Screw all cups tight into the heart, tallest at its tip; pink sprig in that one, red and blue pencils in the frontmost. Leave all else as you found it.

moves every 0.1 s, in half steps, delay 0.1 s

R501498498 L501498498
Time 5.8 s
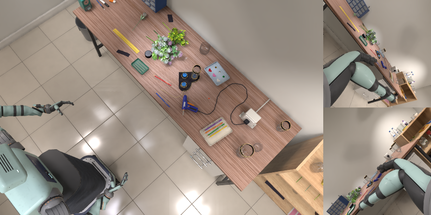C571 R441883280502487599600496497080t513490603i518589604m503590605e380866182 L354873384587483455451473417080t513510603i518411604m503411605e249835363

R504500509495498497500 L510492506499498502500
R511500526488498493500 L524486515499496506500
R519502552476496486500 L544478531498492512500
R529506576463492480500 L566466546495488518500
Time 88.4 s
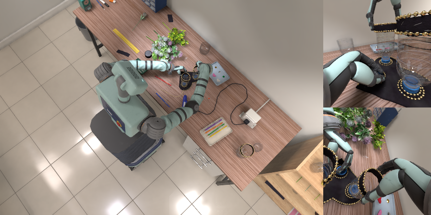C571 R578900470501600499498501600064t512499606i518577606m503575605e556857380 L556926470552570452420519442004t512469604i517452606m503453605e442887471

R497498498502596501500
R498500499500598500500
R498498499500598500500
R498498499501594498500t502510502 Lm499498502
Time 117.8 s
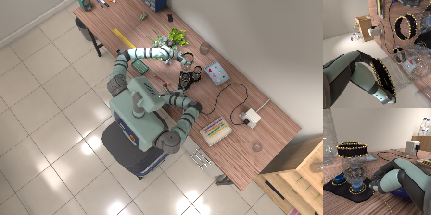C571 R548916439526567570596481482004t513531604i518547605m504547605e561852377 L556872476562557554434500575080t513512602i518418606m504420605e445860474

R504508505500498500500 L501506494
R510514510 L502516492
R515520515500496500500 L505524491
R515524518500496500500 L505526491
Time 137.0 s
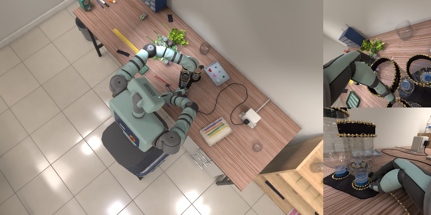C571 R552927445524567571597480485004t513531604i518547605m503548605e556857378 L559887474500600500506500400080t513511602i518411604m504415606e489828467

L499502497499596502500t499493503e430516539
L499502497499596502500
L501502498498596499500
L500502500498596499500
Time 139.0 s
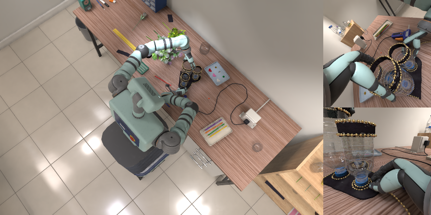C571 R552927445524567570597480485003t513531604i518547605m504546605e556857378 L559887474500600499439501579080t513510603i516409603m503413606e478841472

Rm499504503 Lt495495501i504505502m501503500
hold
Lt496496501i502504502m501502500
Rm499505503 Lt500499500i500501500m500501500
Lt501500500i499499500m500499500
Lt501501499i499499499m500498500
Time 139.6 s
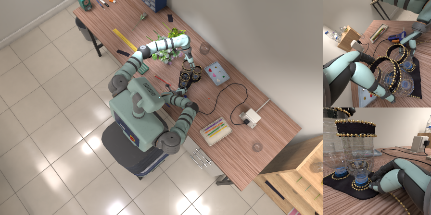C571 R552927445524567571597480485003t513531604i518547605m503546605e556857378 L559887473500600499443501582080t513511603i516408603m503413606e480841471

Lt501502499i500498499m500497500
Rm499506503 Lt501503498i500497498m500497499
Lt499506497i501494496m500493496
Lt499507497i502494496m500492495
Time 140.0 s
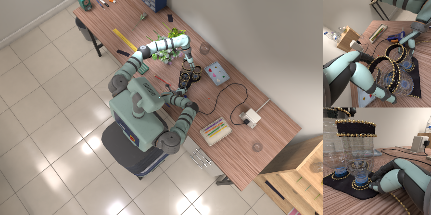C571 R552927445524567570597480485003t513531604i518547605m503547605e556857378 L559888474500600500444500583080t514514601i515405601m503409604e480842471

Li502496497
Lt500503498i501499499m500496498
Lt500501499
hold
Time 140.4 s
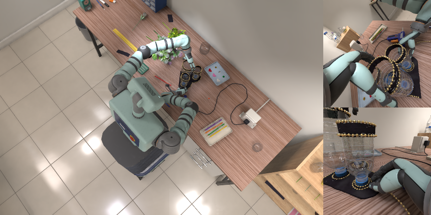C571 R552927445524567570597480485004t513531604i518547605m503548605e556857378 L559888474500600500444500583080t513519599i517401598m503402601e480841471

Li501500501
L501496498
R500502496 L501492498
R499496493 L501488498
R498488487m500503502 L499476497
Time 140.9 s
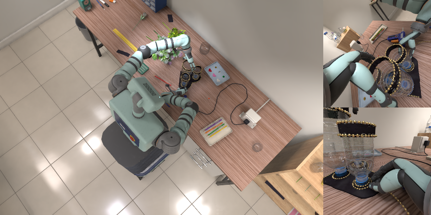C571 R552927445524567570597480485004t513531604i518547605m503549606e556856378 L559887474500600500444500583080t513519599i518401599m503402600e480841471

R496478482m500502501 L498464495
R492458473m501498499 L494446485501506494500
R485440464m500496498 L491434475500512484500
R480424457503504506500 L483450465502518467500e448502524
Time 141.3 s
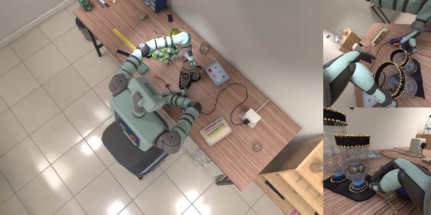C571 R551920441524567570597481485005t513531604i518547605m503551607e560854377 L559878472504600500447502584080t513519599i518402599m503402600e478838472

R476416457507510516500 L474472460506520453500
R472428476513518530500m500499499 L462470474511516447500
R471446495520526543500 L452458492517510445500
R472458505523532549500 L441450508523502446500
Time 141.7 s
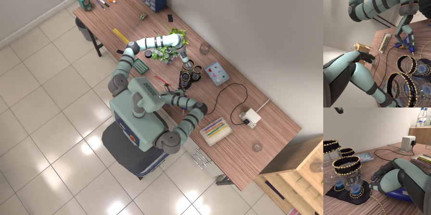C571 R544903435518565574596504472004t513531604i518547605m503547605e569847373 L552868467543590507461512591080t513519599i518402599m503402600e456843479

R475464509522532551500 L435444519528496449500
R481464510522532551500 L429442525532490454500
R489462508523532549500 L430446523533488461500
R494460506521534548500 L446458516526490473500
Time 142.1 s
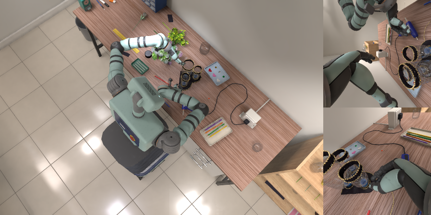C571 R540897437514559579580540456004t513531604i518547605m503547605e570847372 L539857472567569526459505591080t513519599i518402599m503402600e435844480

R499458506521534548500 L465472510519494483500
R506458506521534548500 L484486505
R512456502519536549500
R516456500519536549500 L501498498500500500500
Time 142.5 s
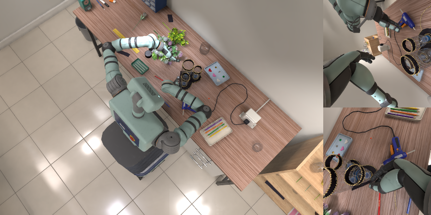C571 R540888439515552584545572448004t513531604i518547605m503547605e574846368 L533852474573558536456499590080t513519599i518402599m503402600e422842477

R520456497519536547500
R526454494518538546500e525508463
R532454492518538546500
R536456488518538546500
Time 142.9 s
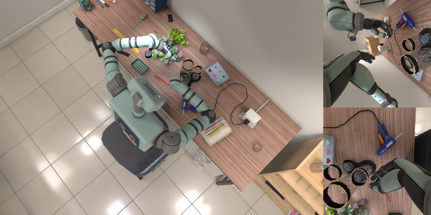C571 R547877439523546586494588453004t513531604i518547605m503547605e581847359 L533852475573558536456499590080t513519599i518402599m503402600e422842477

R543456485518538546500
R547458481516538545500
R552458476516538545500
R555460471518538546500
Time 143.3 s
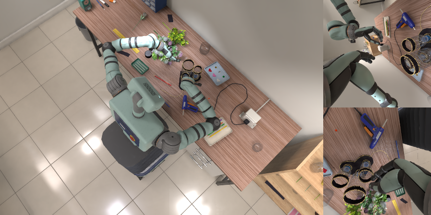C571 R556869436530546584457585469004t513531604i518547605m503547605e586847350 L533852475573558536456500590080t513519599i518402599m503402600e422842477

R558462466518538546500e518522435
R563464460516540545500e515522431
R566466454515540547500e512520424
R567468450518538546500
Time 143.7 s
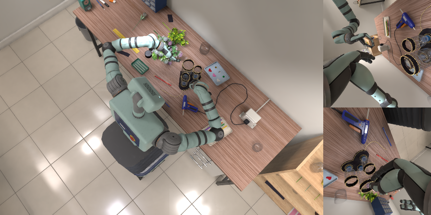C571 R570861428538548579424565497004t513531604i518547605m503547605e591851336 L533852475573558536456500590080t513519599i518402599m503402600e422842477

R568470444518540546500
R568474435516540545500
R569476429517538544500
R568478423520538543500e484522409
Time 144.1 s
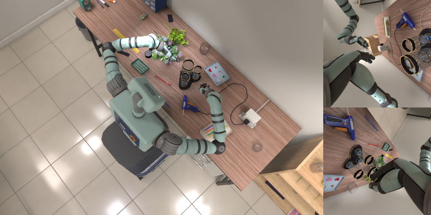C571 R585855415543553573410533529004t513531604i518547605m503547605e592854316 L533852474573558536456500590080t513519599i518402599m503402600e422842477

R564480426519538540500e478522417
R549484440514530533500e480514437
R532490458509518521500
R516494479504510509500 L498498499
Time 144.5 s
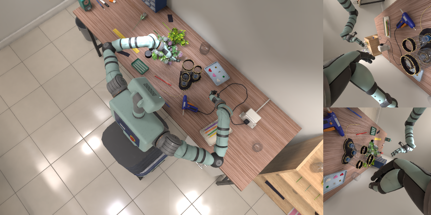C571 R598852400545557569415503553004t513531604i518547605m503547605e588858298 L533852474573558536456499590080t513519599i518402599m503402600e422842477

hold
R497498501500500500500
hold
R498498499
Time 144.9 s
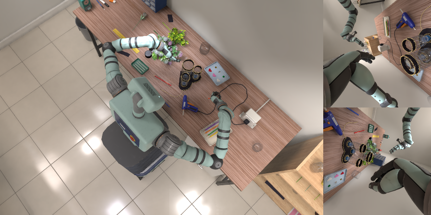C571 R599852399545557568417500555004t513531604i518547605m503547605e587858295 L533852474573558536456499590080t513519599i518402599m503402600e422842477

hold
L497496498
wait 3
L498498499 B500505500
B500514500
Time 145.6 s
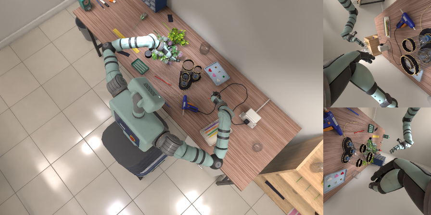C571 R599852399545557568417500555004t513531604i518547605m503547605e587858295 L533852474573558536456499590080t513519599i518402599m503402600e422842477

B500524500
B500533500
B500542500
B500549499
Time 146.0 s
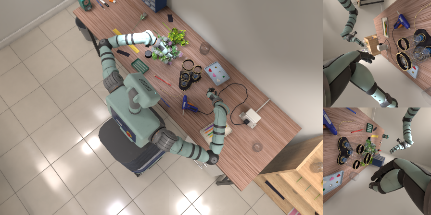C571 R592852408545557568417500555004t513531604i518547605m503547605e581858303 L525852483573558537456499590080t513519599i518402599m503402600e415842484

B500555499
B500560500
B500564500
B500566499
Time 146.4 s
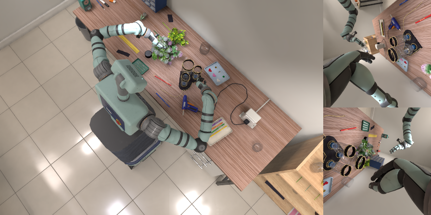C571 R573852429545557568417500555004t513531604i518547605m503547605e560858326 L507852505573558536456499590080t513519599i518402599m503402600e395842508

B500567499
B500567500
B500564500
B500561499
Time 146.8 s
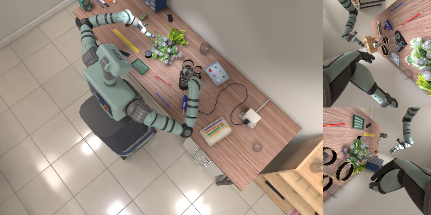C571 R555852449546557568417500556004t513531604i518547605m503547605e546858342 L489852525573558536456500590080t513519599i518402599m503402600e381842525

L500496496 B500556499
B500549500
B500542500
B500534500
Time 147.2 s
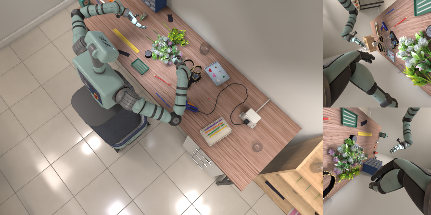C571 R539851467546557568417500556004t513531604i518547605m503547605e529858361 L473852543573558536456500590080t513519599i518402599m503402600e364842544

B500524500
B500515500
hold
hold
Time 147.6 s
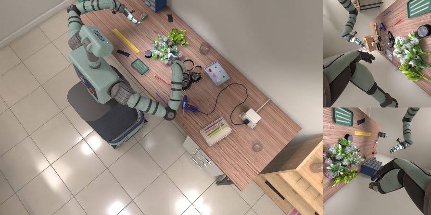C571 R533852474546558568417500556004t513531604i518547605m503547605e521858369 L467852550573558536456500590080t513519599i518402599m503402600e357842552

B500500500
R499496497 L499500497
R495494502e506502506 L496508503e504518500
R495494502e511506504 L496516503e508530502
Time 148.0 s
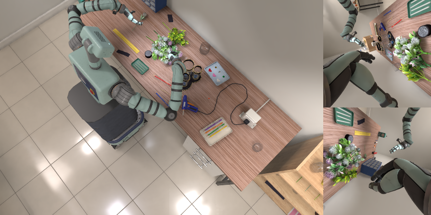C571 R534851473546557568417500556004t513531604i518547605m503547605e521858370 L468852549573558536456499590080t513519599i518402599m503402600e357842553

Re515510506 L497524501e507536504
R501494498e517510507 L500528500e506538506
Re519512506 L501530498500500500500e505540507
Re521512507 L499534497e505542507
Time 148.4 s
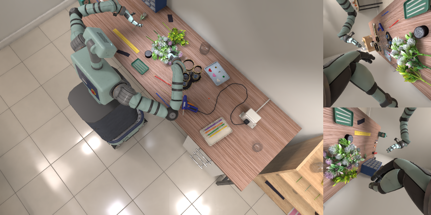C571 R534852474546558568417500556004t513531604i518547605m503547605e525860371 L468860549573558536456500590080t513519599i518402599m503402600e357851554

Re521514507 L498534499e505544507
Re520514509 L498532499e505542507
Re518514508 L497530498e505538507
R498496499e516512509 L497526498e503534506
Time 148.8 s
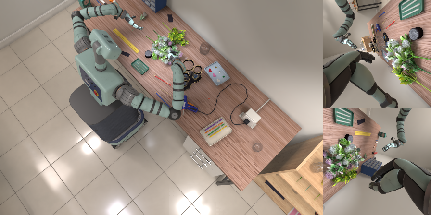C571 R534851474546558568417500556004t513531604i518547605m503547605e528862371 L468867549573558536456500590080t513519599i518402599m503402600e358858555

Re512512507 L497520496e503528506
R499500497e509510505 L497512496e504522505
Re504508505 Le505514503
hold
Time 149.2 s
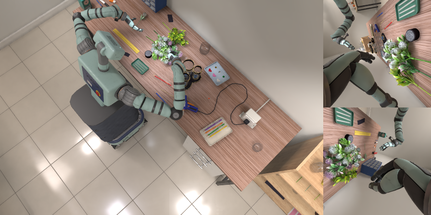C571 R534852474546557568417500556004t513531604i518547605m503547605e531865373 L468872549573558536456500590080t513519599i518402599m503402600e358864556

hold
hold
R498498499
L498498499
L496500503500498500500t500496502i500507504m500505503
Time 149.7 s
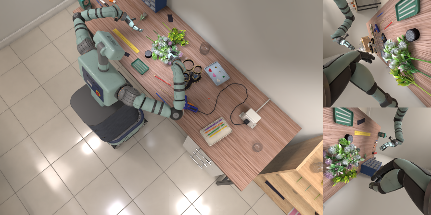C571 R534851474546557568417500556004t513531604i518547605m503547605e531865373 L468871549573558536456500590080t513519599i518402599m503402600e358865556

L491508516499492502500t500491505i500512506m500510505
L485518535498486503500t500489505i500515505m500512504
L478530561495478504500t500491504i500514503m500512502
L473538579493470508500t500489502i500509501m500511501
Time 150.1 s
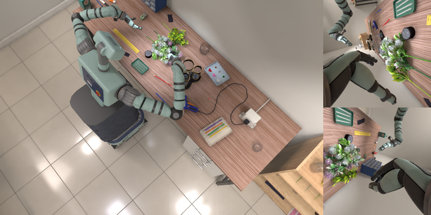C571 R534851473546557568417500556004t513531604i518547605m503547605e531865373 L466875555569560541449500586080t513511603i518415605m503412605e355864555

L471542585493466508500t500491501i500510500m500512500
L471542585493466508500t500492500i500505500m500507500
L471542582493466508500t500491500i500505500m500505500
L475544582493468508500t500495500i500503500m500504500
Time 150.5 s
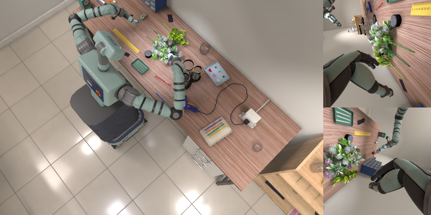C571 R534851474546557568417500556004t513531604i518547605m503547605e531865373 L459885575554566552430501571063t513500605i518425605m503424605e351864553

L485548581496474507500t500495500
L501554576497480505500t500492500i500505500m500503500
L520562568498488503500t500499500i500501500m500501500
L532560554t499500500i500499500
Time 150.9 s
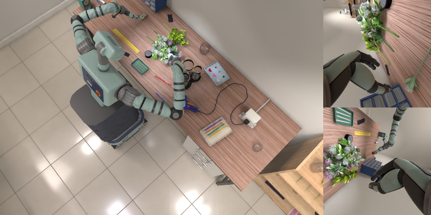C571 R534851474546557568417500556004t513531604i518547605m503547605e531865373 L457897592542570558419500558051t513492605i518429605m503428605e353868553

L528546536t500502500
L516526520
L508510507
hold
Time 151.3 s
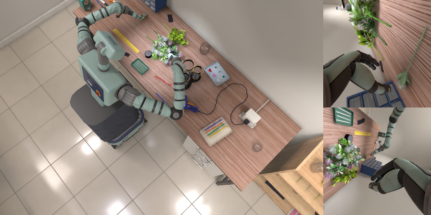C571 R534852474546557568417500556004t513531604i518547605m503547605e531865373 L462906600541571558418500557053t513494605i518427605m503428605e362877554

hold
hold
hold
L505506507
L511518517500498500500
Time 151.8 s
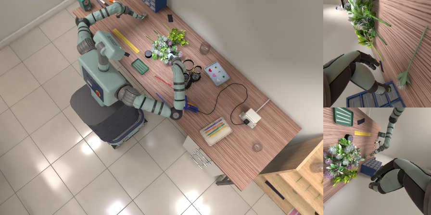C571 R534852474546557568417500556004t513531604i518547605m503547605e531865373 L462906600541570558418500557054t513494605i518427605m503428605e363877554

L518532529
L526544540500496500500
L529550543
L526546540500496500500
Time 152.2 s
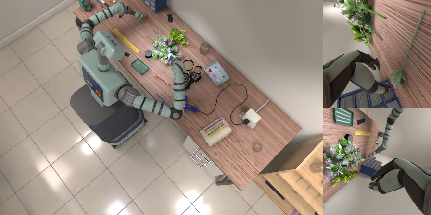C571 R534852474546557568417500556004t513531604i518547605m503547605e531865373 L466914607540571559417500556054t513494605i518427605m503428605e371882554

L521538532
L516530525
L514522519
L513518518
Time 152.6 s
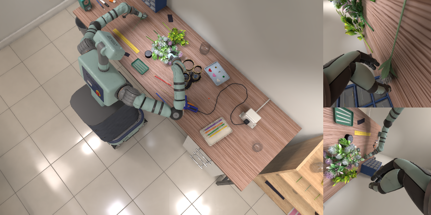C571 R534852474546557568417500556004t513531604i518547605m503547605e531865373 L471923615539571559416500555054t513494605i518427605m503428605e383886553

L508516514
L505510507
hold
hold
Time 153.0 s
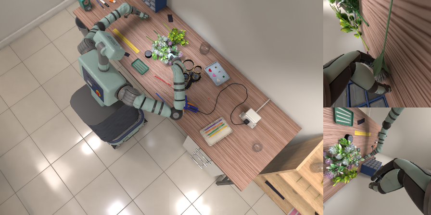C571 R534852474546557568417500556004t513531604i518547605m503547605e531865372 L474927618539571559416500555054t513494605i518427605m503428605e390886552

hold
Lt500495500i500505500m500505500
hold
Li500505500m500505500
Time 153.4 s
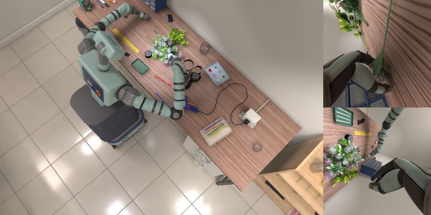C571 R534852474546557568417500556004t513531604i518547605m503547605e531865372 L474927618539571559416500555050t513492605i518430605m503430605e390886552

Lt500496500i500505500m500505500
Lt500496500i500505500m500505500
Lt500496500i500505500m500505500
Lt500496500i500505500m500505500
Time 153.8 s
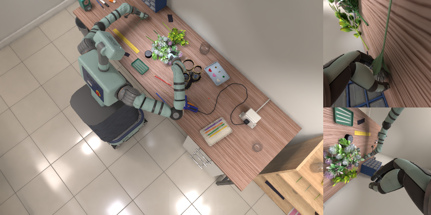C571 R534852474546557568417500556004t513531604i518547605m503547605e531865372 L474927618539571559416500555039t513487605i518436605m503436605e390886552

Lt500496500i500505500m500505500
Lt500496500i500505500m500505500
Lt500495500i500506500m500505500
Lt500499500i500501500m501500500
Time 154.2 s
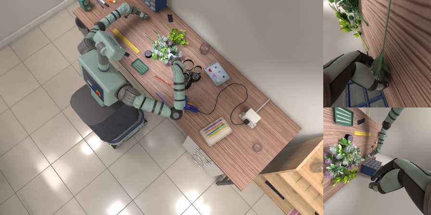C571 R534852474546557568417500556004t513531604i518547605m503547605e531865372 L474927618539571559416500555030t513484605i518441606m503442605e390886552

Lt500495499i500502499m500500499
hold
Lt500494499i500504499m500503499
hold
hold
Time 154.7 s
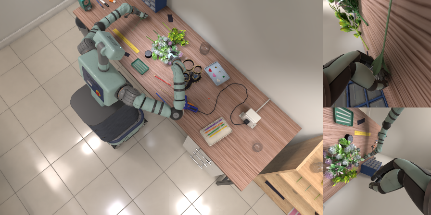C571 R534852474546557568417500556004t513531604i518547605m503547605e531865372 L474927618539571559416500555029t513483605i518441605m503441605e390886552

L499492497
L498484499
L498468499
L499450497
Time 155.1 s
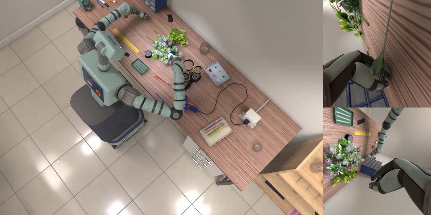C571 R534852474546557568417500556004t513531604i518547605m503547605e531865372 L474926618539571559416500555028t513483605i518442605m504442605e390886553

L498424495
L501404489501504498500
L510406465498514495500
L518420439495522488500
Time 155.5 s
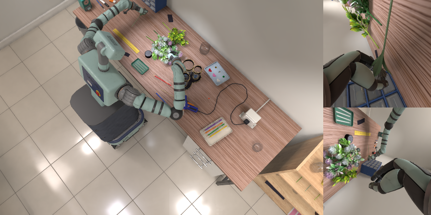C571 R534852474546557568417500556004t513531604i518547605m503547605e531865372 L474911617540570559417500555027t513483605i518443605m504442605e386880556

L521438420494530485500
L520450410496536482500
L513450407497536480500e483510497
L503446408500536479500
